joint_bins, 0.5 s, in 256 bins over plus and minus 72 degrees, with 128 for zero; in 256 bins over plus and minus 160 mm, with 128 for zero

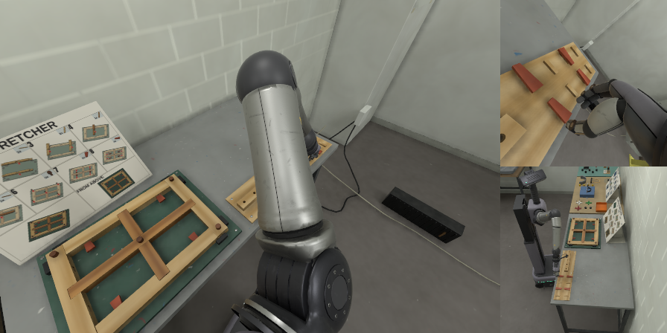R joints 137 30 -62 108 -35 2 78, 207 -610 50, 0 0 -100, -18 -98 0, 31, tips 12 17 105, 20 61 105, 6 61 106, -8 34 55. Torso joints 775. Base. Head -56 48. Camera 94 -68 589, 37 -55 -75, -83 -56 0

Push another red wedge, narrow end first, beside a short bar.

128 128 128 128 128 128 128 97 128 128 128 128 128 128 128 128 128 128 128 128 128 128 128 128 128 128
